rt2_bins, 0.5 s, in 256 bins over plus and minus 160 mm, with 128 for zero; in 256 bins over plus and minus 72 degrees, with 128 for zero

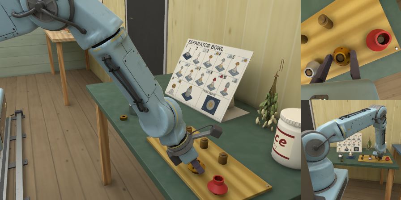R 642 -345 28, 54 -15 -83, -26 -97 0, 47. Base. Camera 287 -787 449, 40 83 -38, 90 -43 0

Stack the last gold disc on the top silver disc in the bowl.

0 128 128 128 127 128 128 125 128 128 128
